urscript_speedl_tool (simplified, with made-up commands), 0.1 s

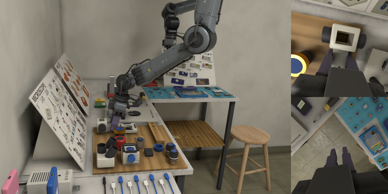R 153 251 1524, 0 100 0, 34 0 94, 17. L -121 480 1051, -25 97 -5, -19 0 98, 36. Base. Camera 515, 2 31 95, 100 -5 0

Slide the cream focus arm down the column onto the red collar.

right: speedl(in_tool([0.000, 0.000, 0.000, 0.00, 0.00, 0.00]), a=5)
right: rq_move(208)
left: speedl(in_tool([0.030, 0.073, -0.193, 0.00, 0.00, 0.00]), a=5)
left: rq_move(255)
set_base([0.000, 0.000, 0.00])
